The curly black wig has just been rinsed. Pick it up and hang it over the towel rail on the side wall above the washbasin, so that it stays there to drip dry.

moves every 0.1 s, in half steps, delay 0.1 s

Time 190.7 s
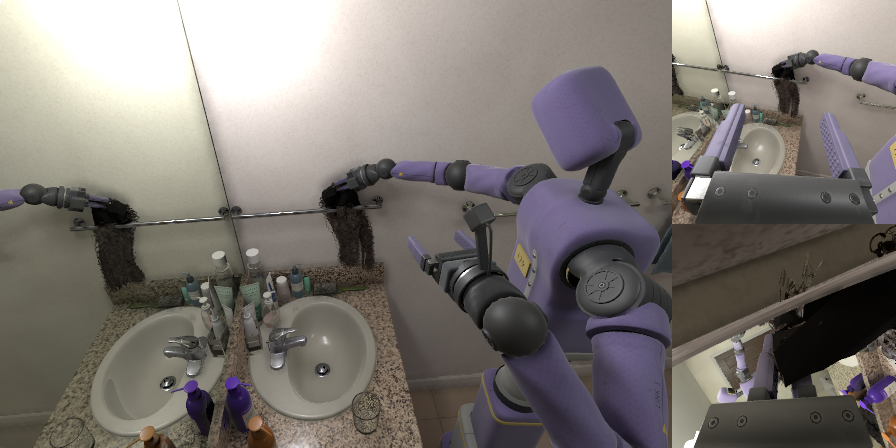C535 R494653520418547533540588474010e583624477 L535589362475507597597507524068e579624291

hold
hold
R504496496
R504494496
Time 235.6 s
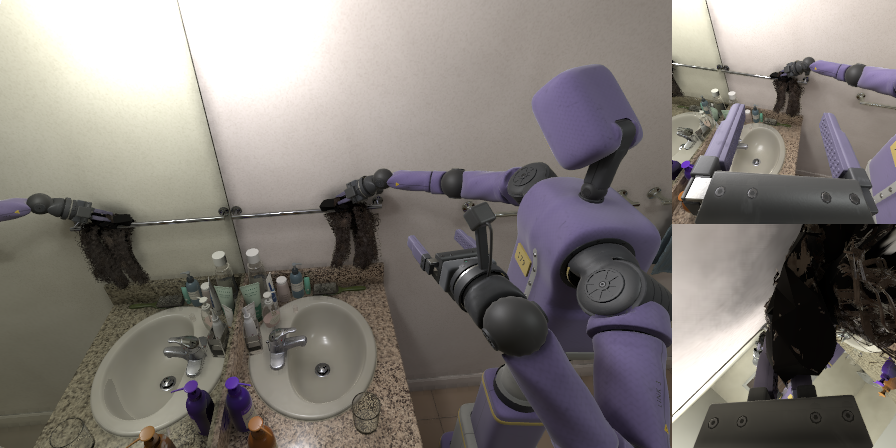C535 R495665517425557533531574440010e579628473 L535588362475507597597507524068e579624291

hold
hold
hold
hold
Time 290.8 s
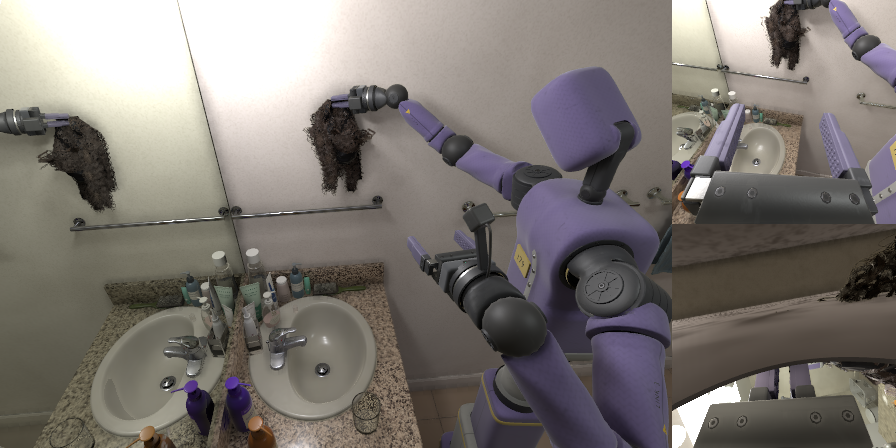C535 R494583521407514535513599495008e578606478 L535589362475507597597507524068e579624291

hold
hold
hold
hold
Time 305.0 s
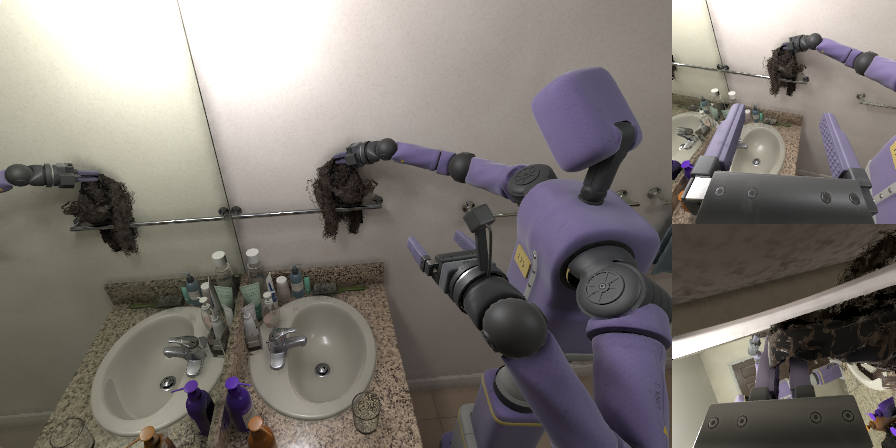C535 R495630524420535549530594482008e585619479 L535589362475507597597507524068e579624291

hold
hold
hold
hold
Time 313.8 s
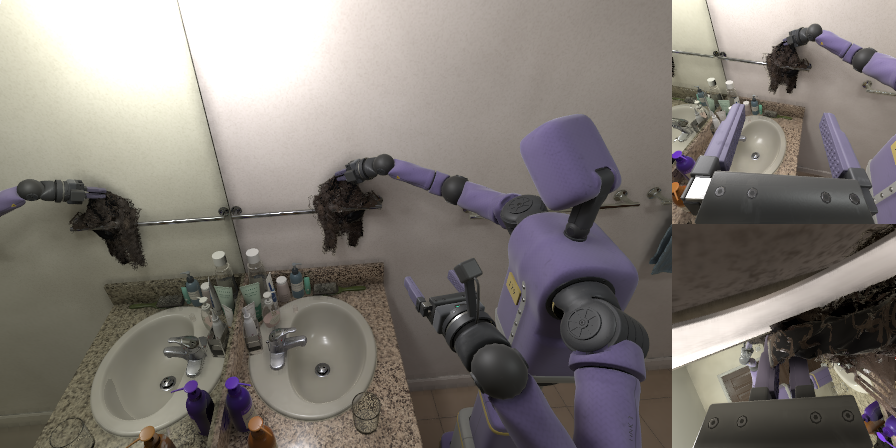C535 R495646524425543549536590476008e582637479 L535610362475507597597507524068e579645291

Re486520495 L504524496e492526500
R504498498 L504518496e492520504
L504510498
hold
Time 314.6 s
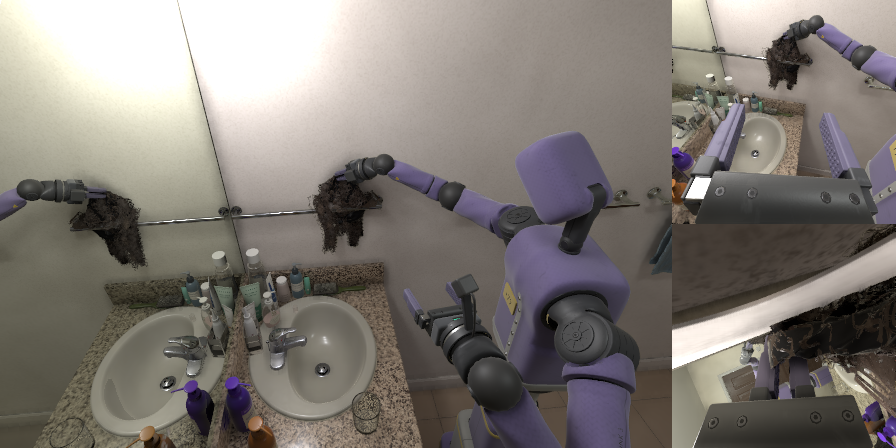C535 R495646524425543549536590476008e580641479 L535616362475507597597507524068e579652291

hold
hold
R504500498500500498500
R506510494500500496500
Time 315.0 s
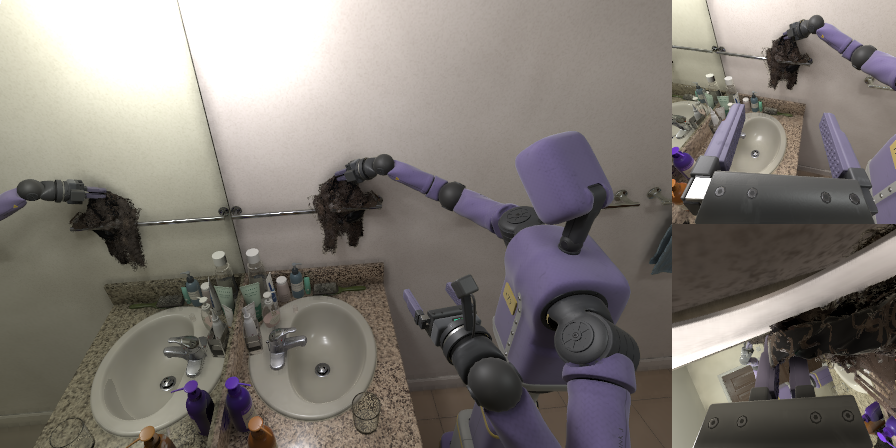C535 R495646524425543549536590476008e580641478 L535616362475507597597507524068e579652291

R506522490502498494500
R505532482504496492500
R505534474504496490500
R506530464507494488500
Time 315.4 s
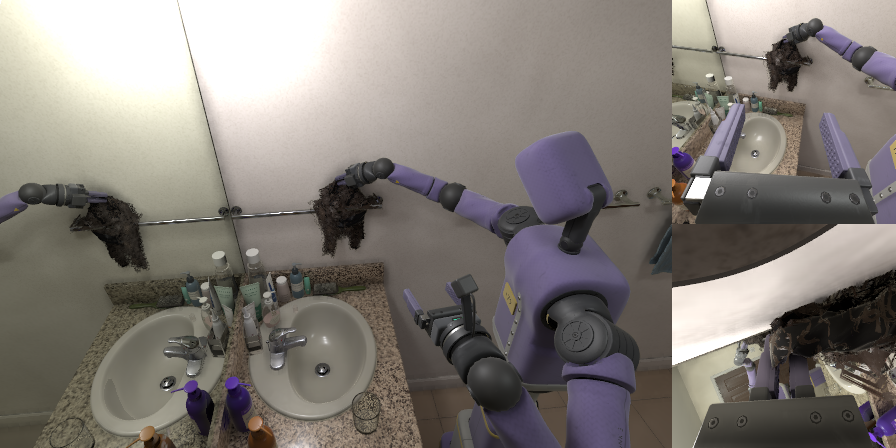C535 R495650522426546549540589478008e581643479 L535616362475507597597507524068e579652291

R508526454513490487500
R508524450515488485500
R508524452515486485500
R506530456515486483500
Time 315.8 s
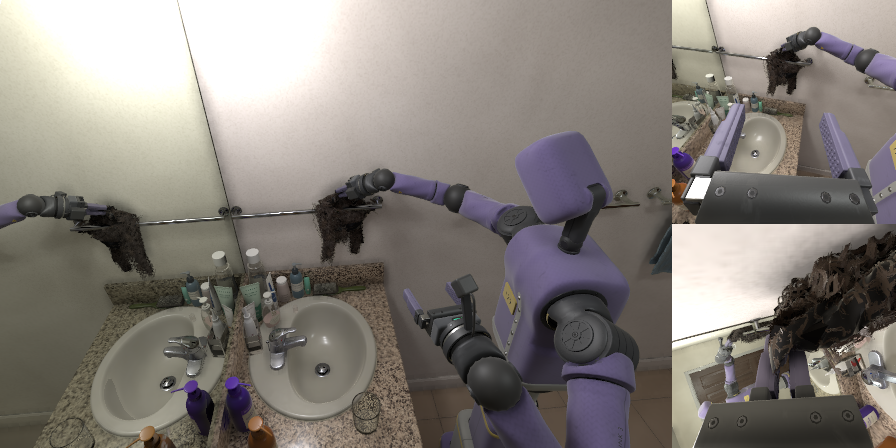C535 R496657514428549549550586488008e585645480 L535616362475507597597507524068e579652291

R506534460517486483500
R504538462517482481500
R504538466515482481500
R505534470513486485500
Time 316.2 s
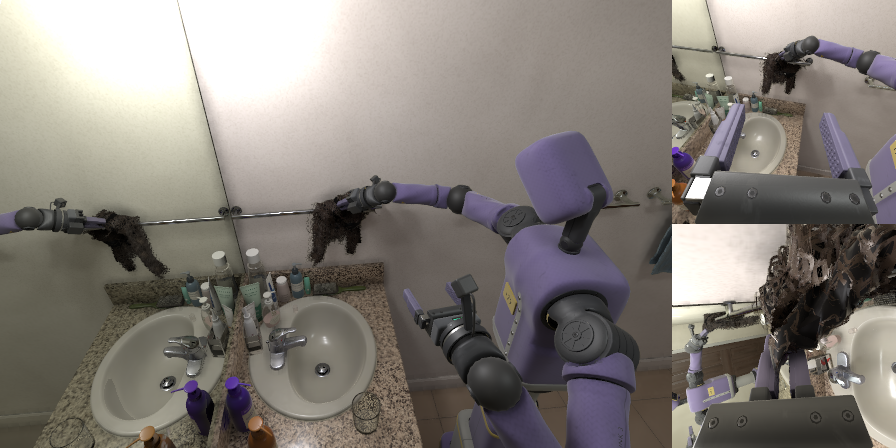C535 R496665506429552547561579505008e587646480 L535616362475507597597507524068e579652291

R505526476512490489500
R505514486506494494500
hold
hold
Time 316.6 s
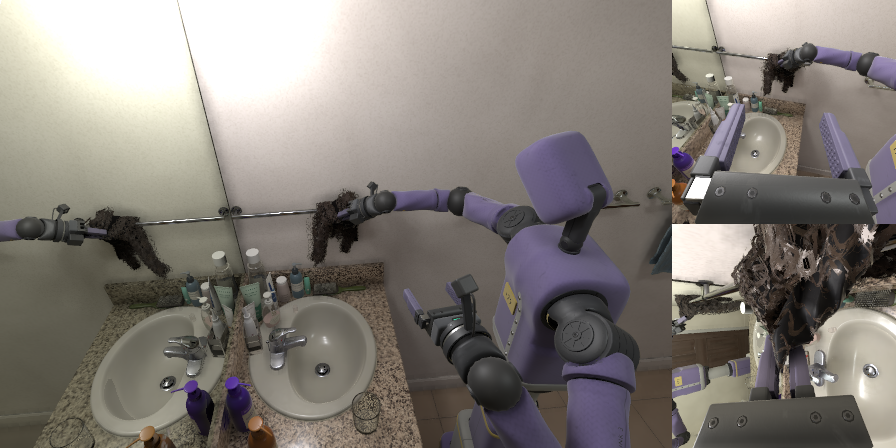C535 R497671501429555545567573516008e587647480 L535616362475507597597507524068e579652291

hold
hold
hold
hold
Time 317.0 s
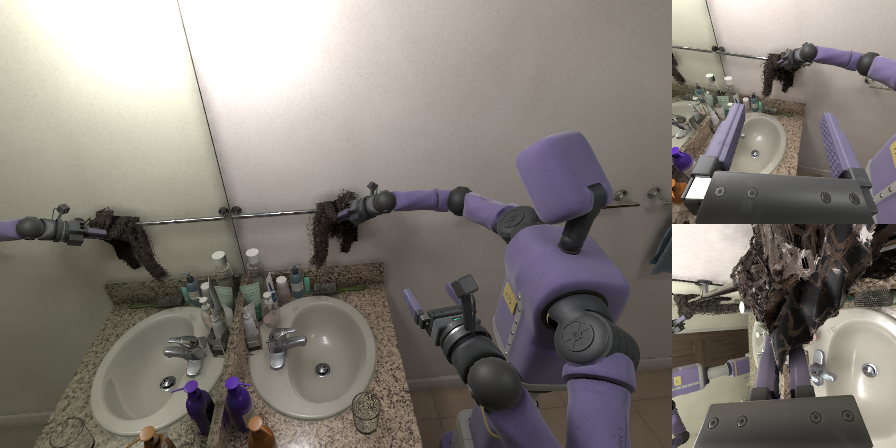C535 R497671501429555545567573516008e587647480 L535616362475507597597507524068e579652291

hold
hold
hold
hold
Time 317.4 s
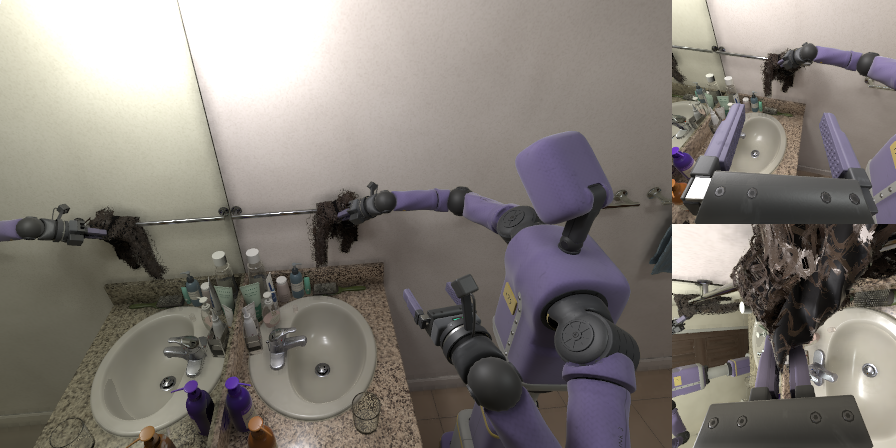C535 R497671501429555545567573516008e587647480 L535616362475507597597507524068e579652291

hold
hold
hold
hold
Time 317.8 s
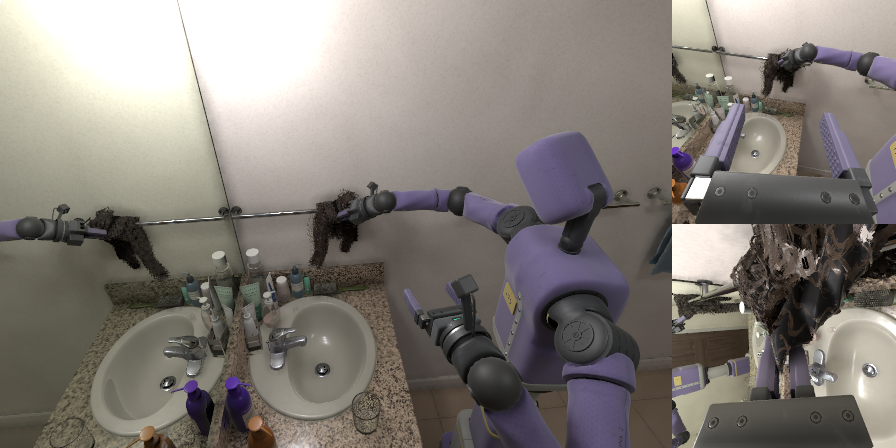C535 R497671501429555545567573516008e587647480 L535616362475507597597507524068e579652291

hold
hold
hold
hold
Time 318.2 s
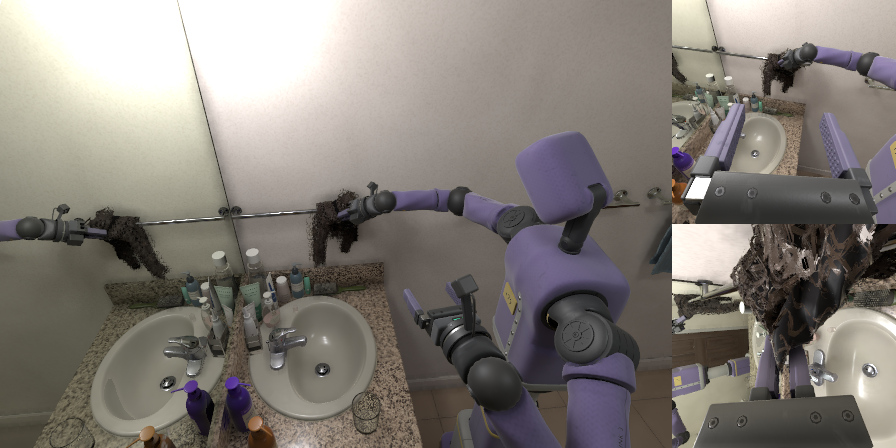C535 R497671501429555545567573516008e587647480 L535616362475507597597507524068e579652291

hold
hold
hold
hold
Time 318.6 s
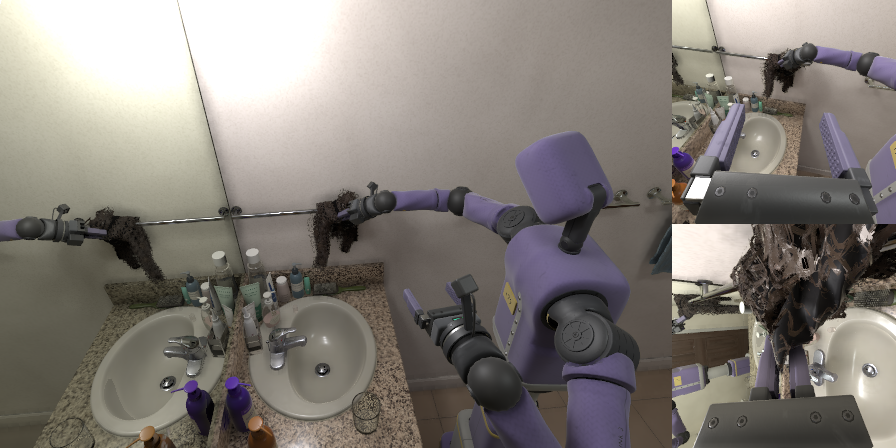C535 R497671501429555545567573516008e587647480 L535616362475507597597507524068e579652291

hold
hold
hold
hold
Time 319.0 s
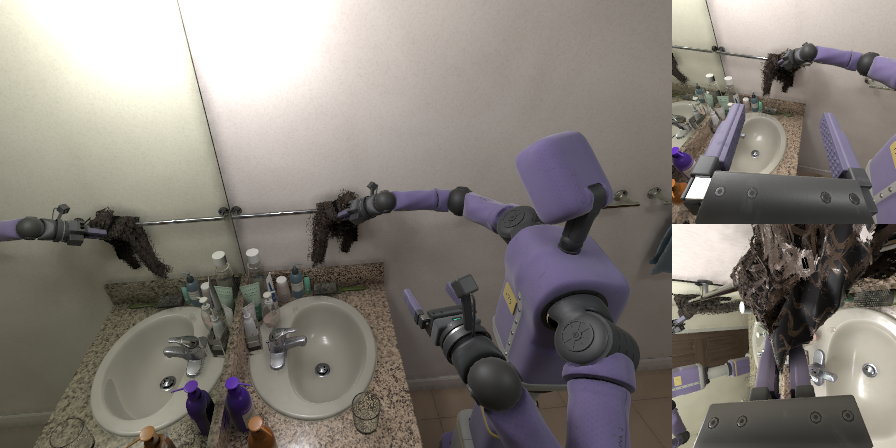C535 R497671501429555545567573516008e587647480 L535616362475507597597507524068e579652291

hold
hold
hold
hold
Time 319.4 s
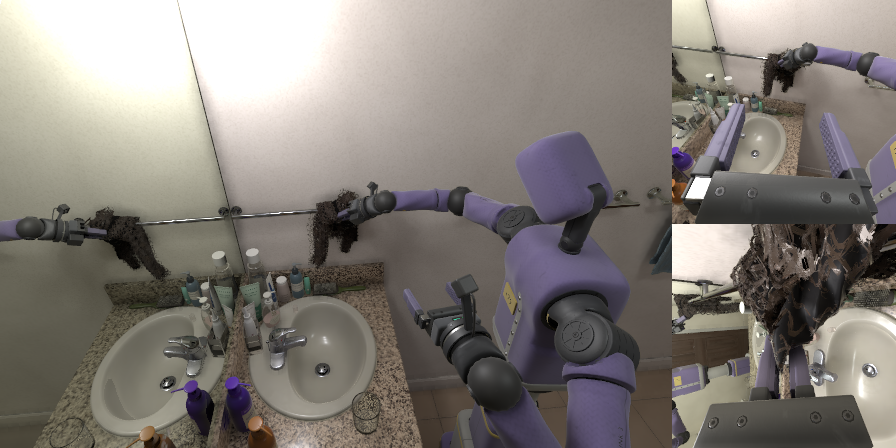C535 R497671501429555545567573516008e587647480 L535616362475507597597507524068e579652291

hold
hold
hold
hold
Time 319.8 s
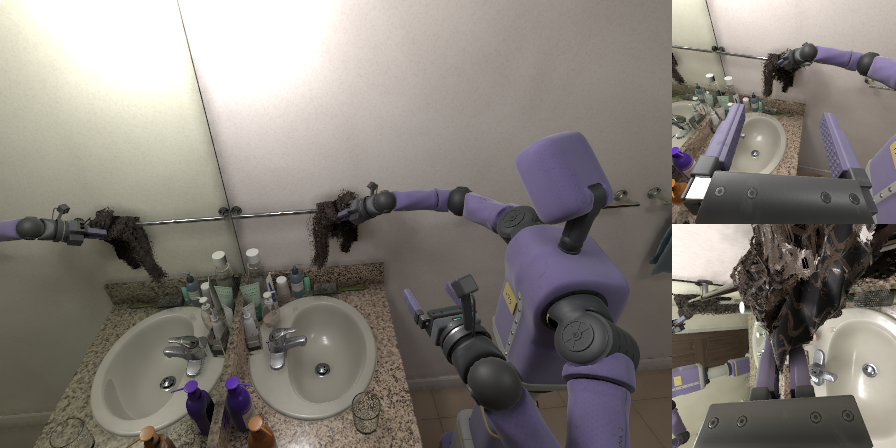C535 R497671501429555545567573516008e587647480 L535616362475507597597507524068e579652291

hold
hold
hold
hold
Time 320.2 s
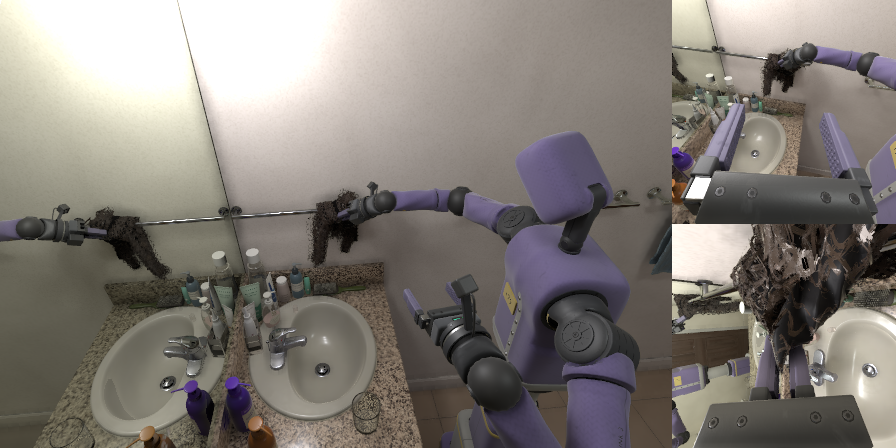C535 R497671501429555545567573516008e587647480 L535616362475507597597507524068e579652291

hold
hold
hold
hold
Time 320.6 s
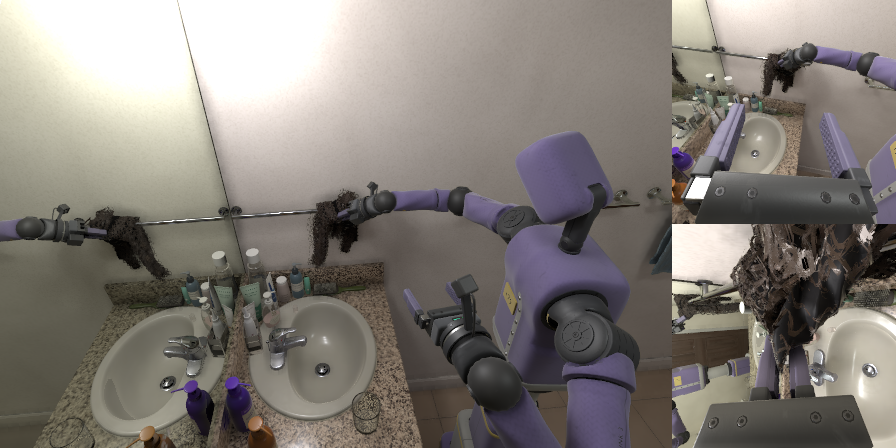C535 R497671501429555545567573516008e587647480 L535616362475507597597507524068e579652291

hold
hold
hold
hold
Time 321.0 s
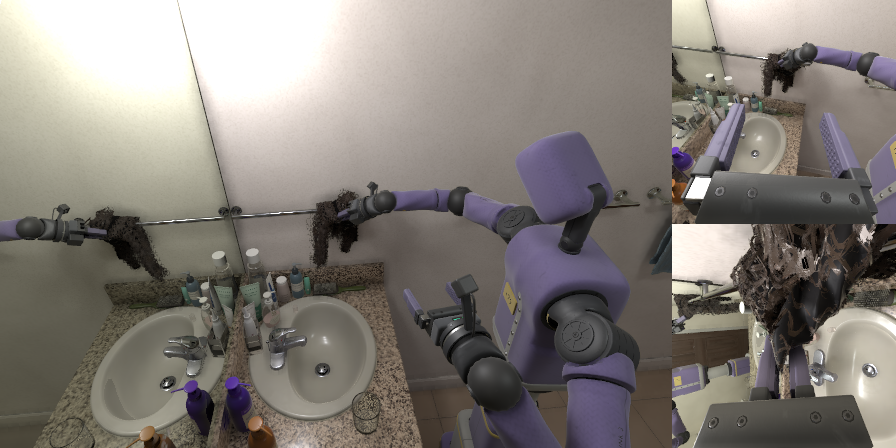C535 R497671501429555545567573516008e587647480 L535616362475507597597507524068e579652291

hold
hold
hold
hold
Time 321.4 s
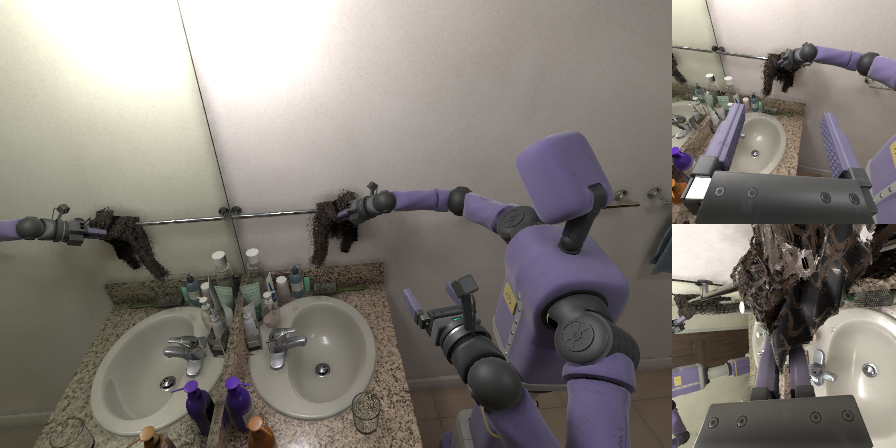C535 R497671501429555545567573516008e587647480 L535616362475507597597507524068e579652291

hold
hold
hold
hold
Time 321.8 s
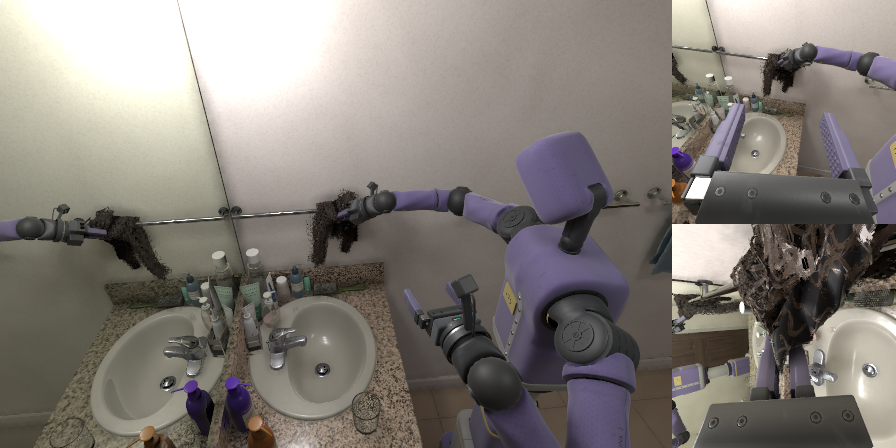C535 R497671501429555545567573516008e587647480 L535616362475507597597507524068e579652291

hold
hold
hold
hold
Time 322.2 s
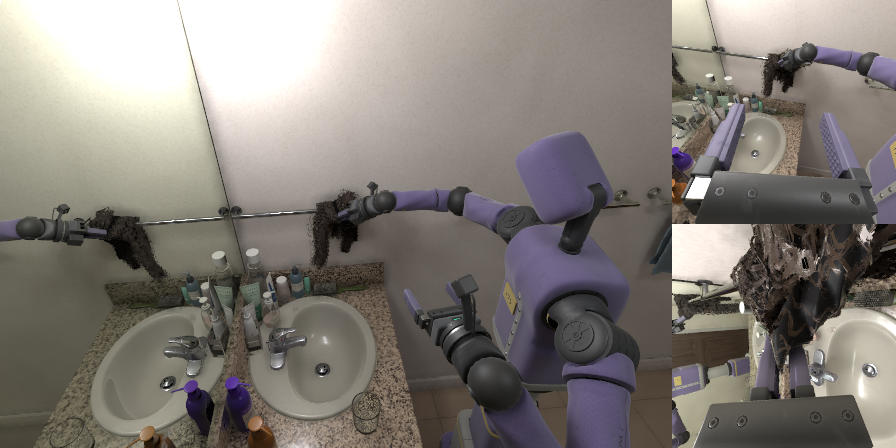C535 R497671501429555545567573516008e587647480 L535616362475507597597507524068e579652291

hold
hold
hold
hold
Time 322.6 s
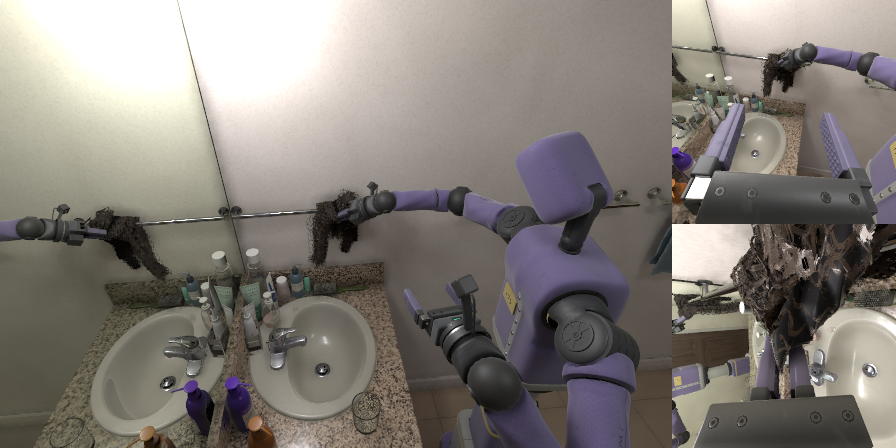C535 R497671501429555545567573516008e587647480 L535616362475507597597507524068e579652291

hold
hold
hold
hold
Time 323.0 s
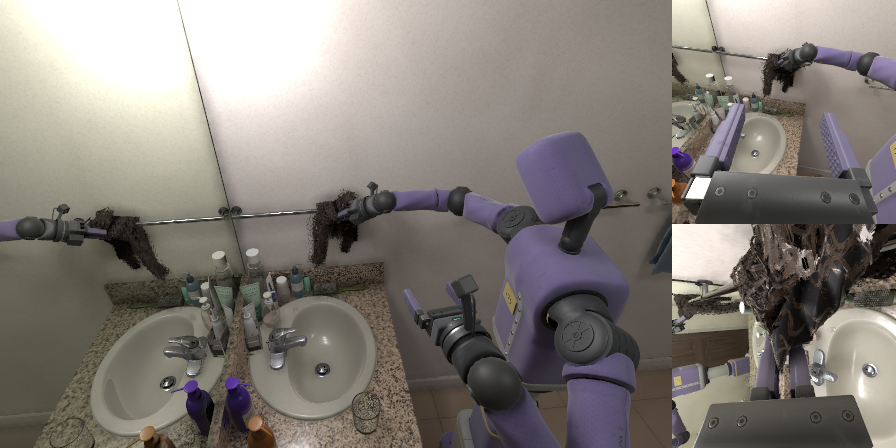C535 R497671501429555545567573516008e587647480 L535616362475507597597507524068e579652291

hold
hold
hold
hold
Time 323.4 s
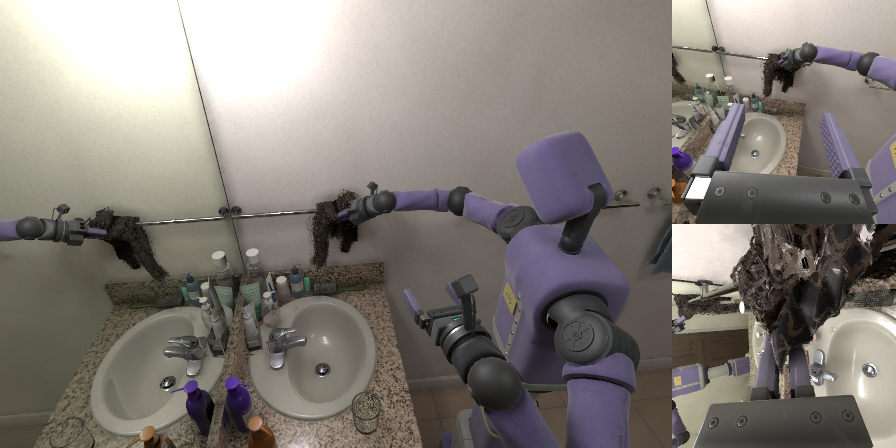C535 R497671501429555545567573516008e587647480 L535616362475507597597507524068e579652291

hold
hold
hold
hold
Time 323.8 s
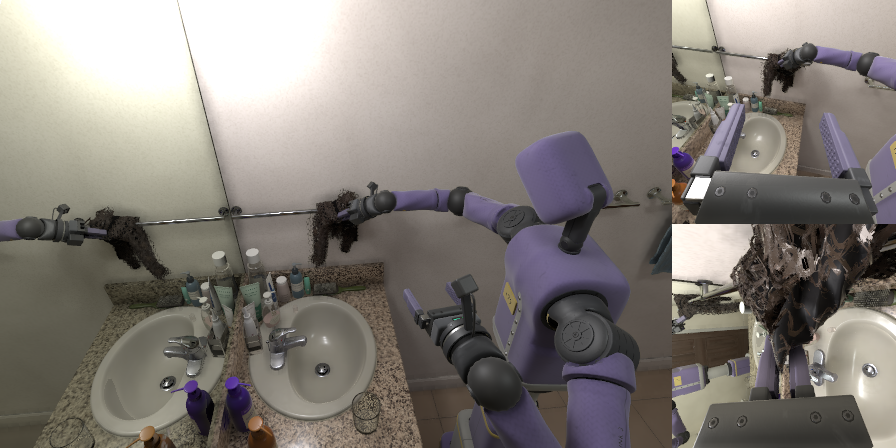C535 R497671501429555545567573516008e587647480 L535616362475507597597507524068e579652291

hold
hold
hold
hold
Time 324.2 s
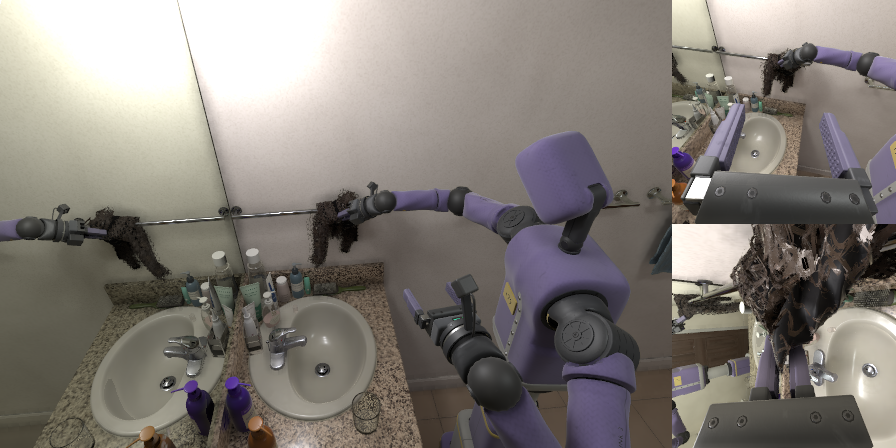C535 R497671501429555545567573516008e587647480 L535616362475507597597507524068e579652291

hold
hold
hold
hold
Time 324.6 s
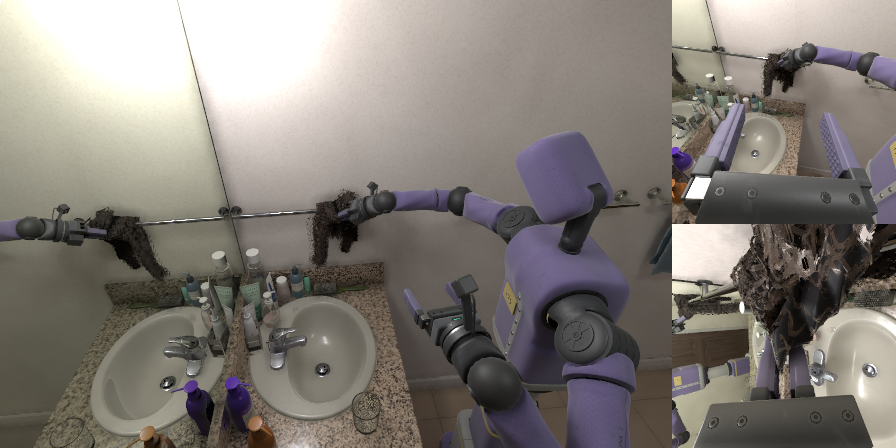C535 R497671501429555545567573516008e587647480 L535616362475507597597507524068e579652291

hold
hold
hold
hold
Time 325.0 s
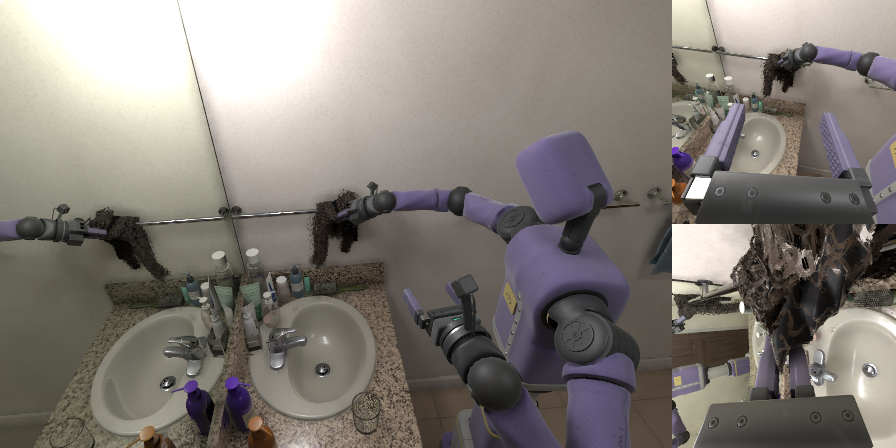C535 R497671501429555545567573516008e587647480 L535616362475507597597507524068e579652291

R504500496502498498500
R504508498506496496500
R502516500508492494500
R502524500510490492500
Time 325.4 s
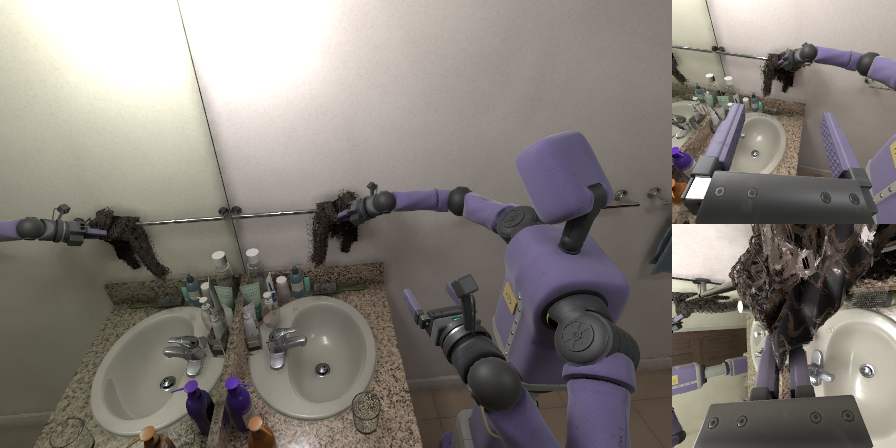C535 R497672501430555545568571518008e587647480 L535616362475507597597507524068e579652291

R504528500512488489500
R504530502513488489500
R502530504514488491500
R502530506514488491500
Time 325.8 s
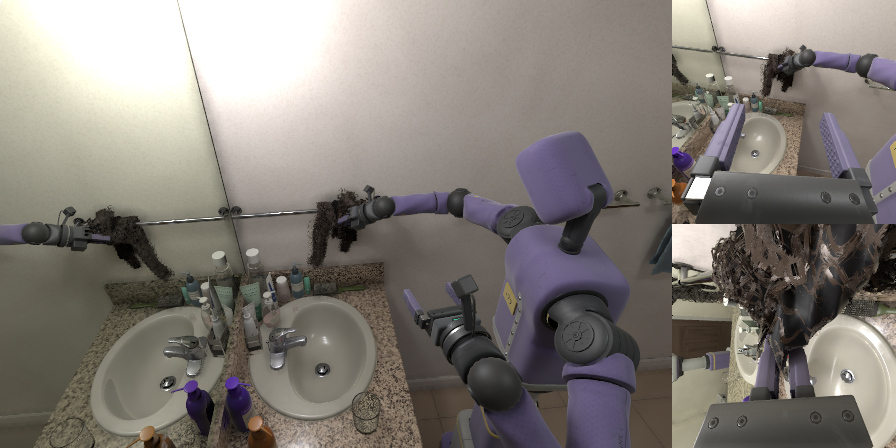C535 R497678502430556543570564530008e587649480 L535616362475507597597507524068e579652291

R504528508514488491500
R503526512516488491500
R501524516516488491500
R501522518516490493500
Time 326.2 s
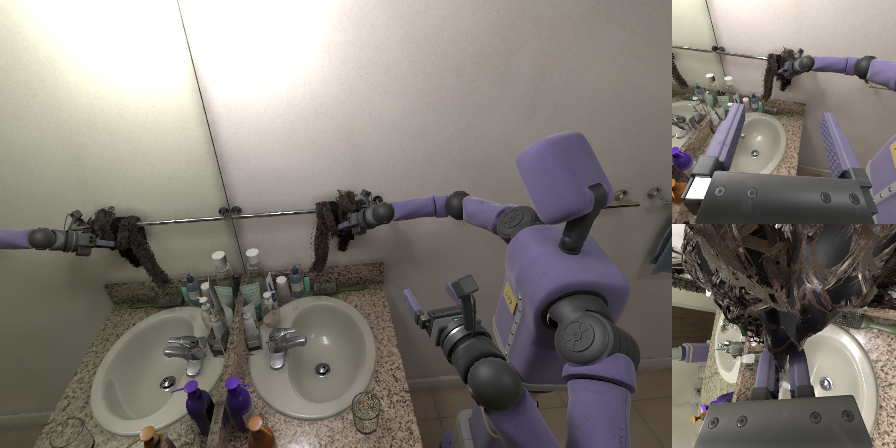C535 R497685505430556543571556543008e586650479 L535616362475507597597507524068e579652291

R503520518516490493500
R503518516514490493500
R503514514510492496500
R502508508506496498500
